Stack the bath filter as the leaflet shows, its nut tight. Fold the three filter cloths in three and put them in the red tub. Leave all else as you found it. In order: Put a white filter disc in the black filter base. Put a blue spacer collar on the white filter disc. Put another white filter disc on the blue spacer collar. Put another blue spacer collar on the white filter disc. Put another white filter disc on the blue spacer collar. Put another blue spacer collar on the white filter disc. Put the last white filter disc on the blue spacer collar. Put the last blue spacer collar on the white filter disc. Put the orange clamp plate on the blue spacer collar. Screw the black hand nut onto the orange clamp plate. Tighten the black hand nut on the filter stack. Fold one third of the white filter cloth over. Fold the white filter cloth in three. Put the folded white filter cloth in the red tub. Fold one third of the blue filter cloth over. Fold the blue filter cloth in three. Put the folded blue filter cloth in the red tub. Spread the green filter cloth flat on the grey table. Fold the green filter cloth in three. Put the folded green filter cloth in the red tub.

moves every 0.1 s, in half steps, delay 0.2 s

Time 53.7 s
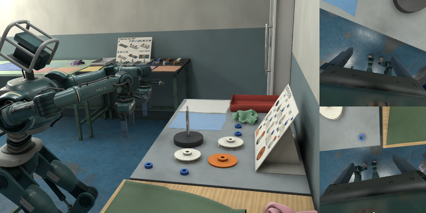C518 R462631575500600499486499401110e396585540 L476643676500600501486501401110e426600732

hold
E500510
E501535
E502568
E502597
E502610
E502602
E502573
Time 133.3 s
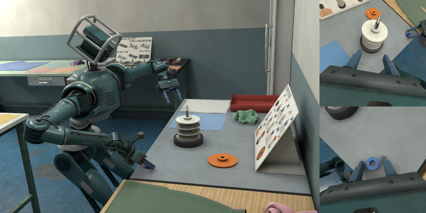C518 R479676586558572540556500417050e380611544 L513634676529571435409500459061e487605785

R500500500500500500496
R500500500500500500496
R500500500500500500496
R500500500500500500496
R500500500500500500496
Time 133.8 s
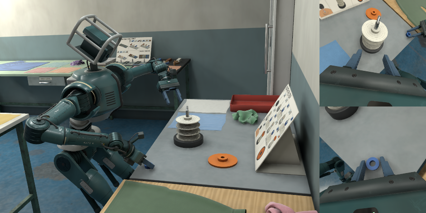C518 R479676586558572540556500417039e380611544 L513634676529571435409500459061e487605785

R500500500500500500496
R500500500500500500496
hold
R500500500500500500496
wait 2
R500494500
R501488502
R501476504
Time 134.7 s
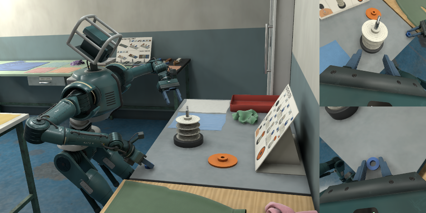C518 R479676586558572540556500417035e380611544 L513634676529571435409500459061e487605785

R503466505
R510454514
R519444524
R528436536
R534432543499500498500
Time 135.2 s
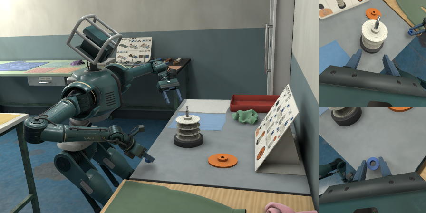C518 R481667588558572540556500417035e379611545 L513634676529571435409500459061e487605785

R537430544
R537430546
R535430546
R535430546
R535430544e562460498
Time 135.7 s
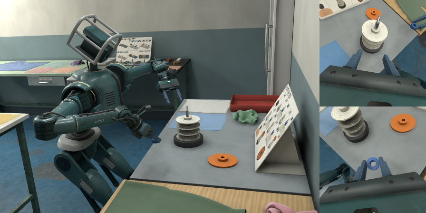C518 R491648600558571539556500417035e394606541 L513634676529571435409500459061e487605785

R537430546e565454501
R537428546e566458505
R535432546e565460509
R538440548501500498500
R541454551
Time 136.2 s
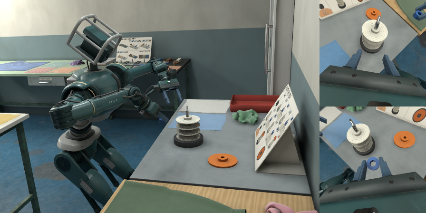C518 R500630612558572539556500417035e411596542 L513633676529571435409500459061e487605785

R544472556
R547488558
R549498559e573470534
R550500561e573472538
R550500563e572476543
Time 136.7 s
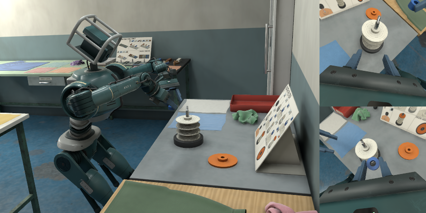C518 R512623626558571539556499417035e430587549 L513634676529571436409500459061e487605785

R550502563e570482545
R547504560e564486545
R544504556502500499500e558488546
R534506543
R524508529
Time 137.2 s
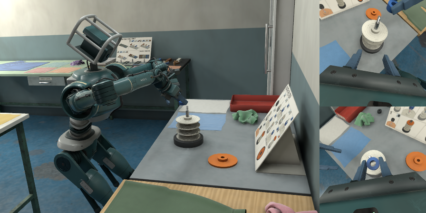C518 R525624642558571539556499417035e447582561 L513634676529571435409500459061e487605785

R514508515
R506508507
hold
hold
hold
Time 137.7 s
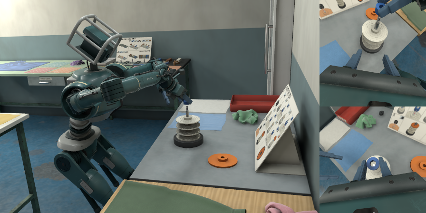C518 R529626646559571539556499417035e452582564 L513634676529571435409500459061e487605785

R499502498
R499504498
R500510500499500502500
R500516500
R500520500
R498522501
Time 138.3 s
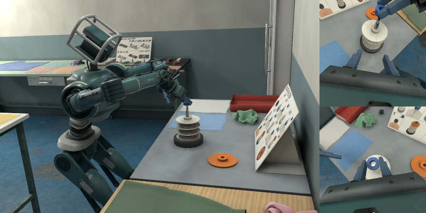C518 R528628646558572539556499417035e452583564 L513634676529571435409500459061e487605785

R498524501
R500524500
R500522500
R500520500
R500520500
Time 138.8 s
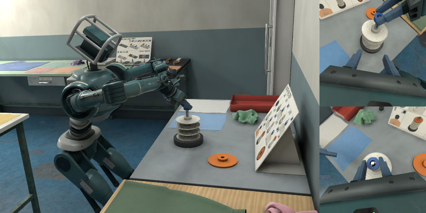C518 R528634646558572539556499417035e453586564 L513634676529571435409500459061e487605785

R499520498
R500522500
R502522499
R500522500
R499518498e499502498
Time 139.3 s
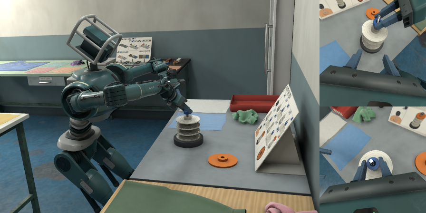C518 R528639646558572539557500417035e454589563 L513634676529571435409500459061e487605785

R499514498
R499508498
hold
hold
hold
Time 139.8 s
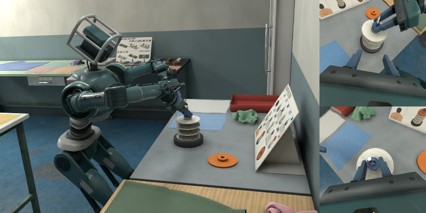C518 R528642646558572539557500418035e454589563 L513634676529571435409500459061e487605785

R502500499500500500535
hold
R500500500
hold
hold
hold
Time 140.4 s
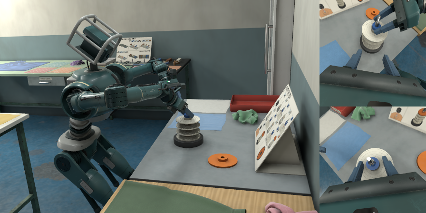C518 R528643646558572539557500418064e454590563 L513634676529571435409500459061e487605785

hold
R500500500
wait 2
R497496497
R492490494
R483480490
R477474485
R474468482
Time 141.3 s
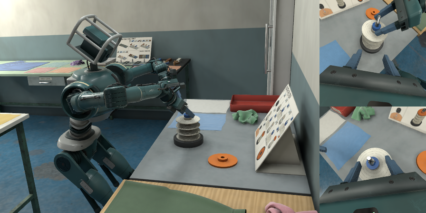C518 R527641645558572539557500418070e452589562 L513634676529571435409500459061e487605785

R476468480
R483472474
R496478464
R518488452e474500482
R536498441
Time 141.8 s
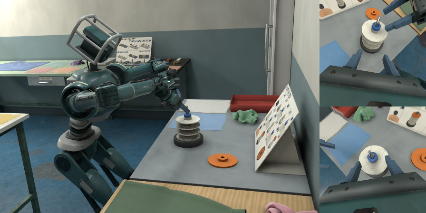C518 R522633639558571539556500417070e445587557 L513634676529571435409500459061e487605785

R546504434
R550506431
R550508431
R550512433
R551520435
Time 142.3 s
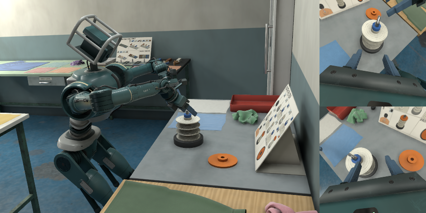C518 R532633623558571539556500417070e442591554 L513634676529571435409500459061e487605785

R550530439e511524501
R549542443e516528504
R548550448e519528507
R548554448
R548552448
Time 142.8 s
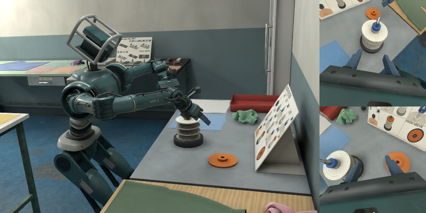C518 R545641607558572539556500417070e445598554 L513633676529571435409500459061e487605785

R548552448
R547554450502500499500
R541552454
R535550462
R524546475
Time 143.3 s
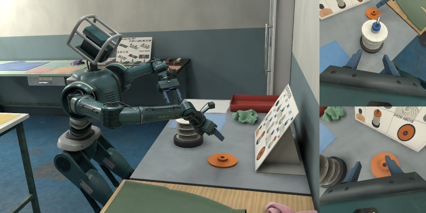C518 R557655594558571540557500418070e452609559 L513634676529571435409500459061e487605785

R513542486
R504528493
R501518498
R500508500
hold
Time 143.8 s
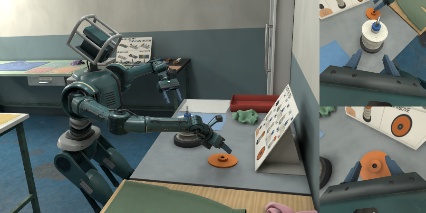C518 R561665589558571539557500418070e455615562 L513634676529571435409500459061e487605785

R500500500
hold
hold
R500504500
R500510500
R500518500
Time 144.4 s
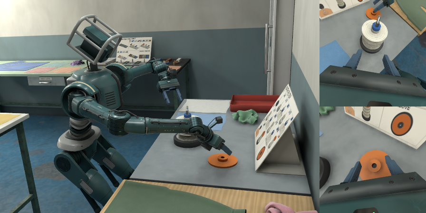C518 R561666589558571539556499417070e455616562 L513634676529571435409500459061e487605785

R501526502e505504505
R501528502e505506505
R500524500
R499522498
R500516500
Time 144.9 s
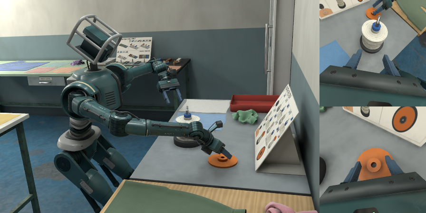C518 R561672589558571539557500418070e456618563 L513634676529571435409500459061e487605785

R500512500
R500508500
hold
R501500502501500502500
R501498502501500502496
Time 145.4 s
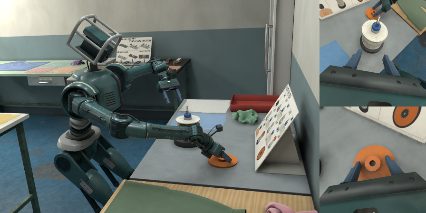C518 R561675589558571539556499417070e456620563 L513634676529571435409500459061e487605785

hold
R499500498500500500496
R499500498500500500496
R500500500500500500496
R500500500500500500496
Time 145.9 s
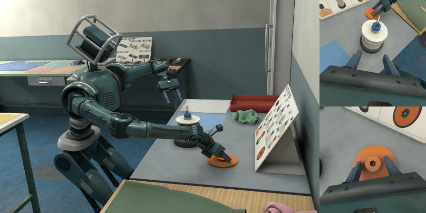C518 R561674589557572539557500418062e456619563 L513634676529571435409500459061e487605785

R500500500500500500496
R500500500500500500496
R500502500500500500496
R500500500498500501496
R500500500500500500496
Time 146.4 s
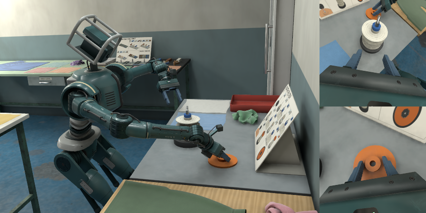C518 R561674589557572539557500417052e456619563 L513634676529571435409500459061e487605785

R500500500500500500496
R500502500500500500496
R500500500500500500496
R500498500500500500496
hold
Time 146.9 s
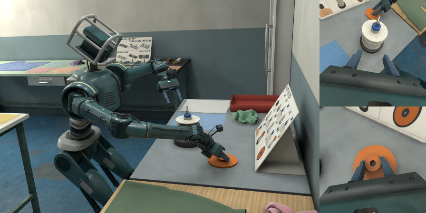C518 R561674589557572539556500417043e456619563 L513634676529571435409500459061e487605785

R500498500500500500496
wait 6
R500492500
R500486500
R498474501
R497464505
R492448510
R490436517499500498500
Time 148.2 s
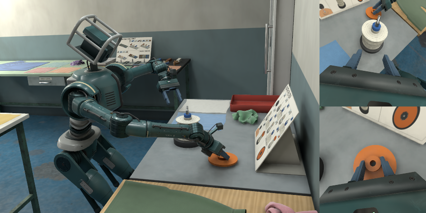C518 R561671589557572539556500417043e456617562 L513634676529571435409500459061e487605785

R485424523e487452483
R483420527e488448487
R483416529e489450490
R482416532e488452493
R482418532
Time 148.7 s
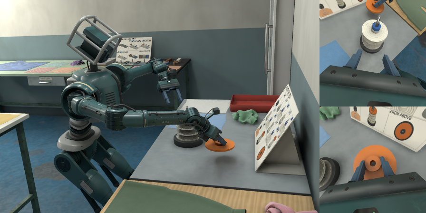C518 R558653594558572539556499417043e452605559 L513633676529571435409500459061e487605785

R481416530
R481416530
R482418532
R479428537
R477444544499500498500e490462503
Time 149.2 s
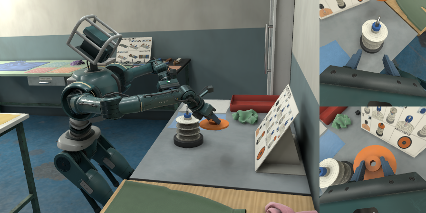C518 R553631602558572539556500417043e450595558 L513634676529571435409500459061e487605785

R470464551
R464482559
R461496564
R462500566
R460502567
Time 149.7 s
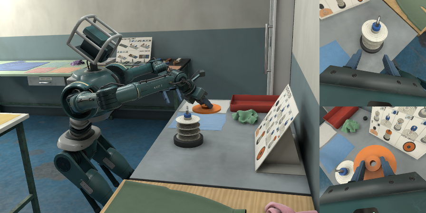C518 R546621615559571539556499417043e447587559 L513634676529571435409500459061e487605785

R460502567e501474510
R461502569
R461500569
R462502566
R465504561
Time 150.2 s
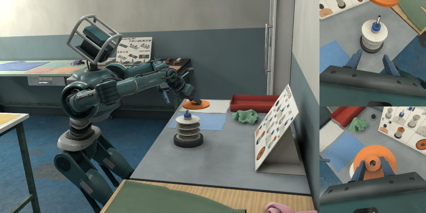C518 R536622633558571539556499417043e448582561 L513634676529571435409500459061e487605785

R471508547
R480508532
R490508517
R496506507
hold
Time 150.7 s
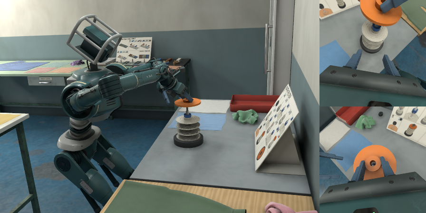C518 R528623646558571539556499417043e450579565 L513634676529571435409500459061e487605785

R500502500
hold
hold
R500502500
R500506500
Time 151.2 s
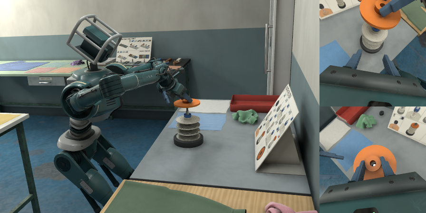C518 R528624646558571539556500417043e451579565 L513634676529571435409500459061e487605785

R499512498e501498502
R499518498
R500520500
R500524500500502500500
R500522500
